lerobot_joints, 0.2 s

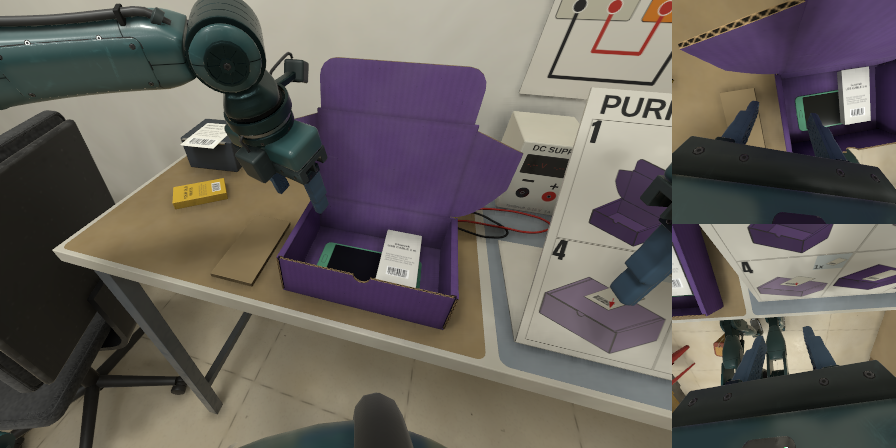R joints 124 66 -90 130 121 -104 68, 295 -245 160, 0 0 -100, 0 -100 0, 50. L joints 112 41 -95 113 95 -77 42, 457 103 114, 30 -17 -94, -51 -86 -1, 66. Torso joints 279. Base. Head 7 41. Camera 113 10 365, 75 9 -66, 12 -99 0
{"right_j1.pos": 124.0, "right_j2.pos": 66.4, "right_j3.pos": -90.1, "right_j4.pos": 130.0, "right_j5.pos": 120.8, "right_j6.pos": -104.3, "right_j7.pos": 67.6, "right_grip.pos": 46, "left_j1.pos": 111.6, "left_j2.pos": 40.6, "left_j3.pos": -95.4, "left_j4.pos": 112.5, "left_j5.pos": 94.9, "left_j6.pos": -77.2, "left_j7.pos": 42.0, "left_grip.pos": 60, "t1.pos": 279.4, "forward.pos": 0.0, "left.pos": 0.0, "turn_left.pos": 0.0, "pan.pos": 6.8, "tilt.pos": 41.2}

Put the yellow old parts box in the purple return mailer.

{"right_j1.pos": 124.0, "right_j2.pos": 66.4, "right_j3.pos": -90.1, "right_j4.pos": 130.0, "right_j5.pos": 120.8, "right_j6.pos": -104.3, "right_j7.pos": 67.6, "right_grip.pos": 46, "left_j1.pos": 110.0, "left_j2.pos": 48.4, "left_j3.pos": -94.3, "left_j4.pos": 108.0, "left_j5.pos": 98.6, "left_j6.pos": -79.1, "left_j7.pos": 21.5, "left_grip.pos": 60, "t1.pos": 279.5, "forward.pos": -0.2, "left.pos": -0.1, "turn_left.pos": 0.0, "pan.pos": 6.8, "tilt.pos": 41.2}
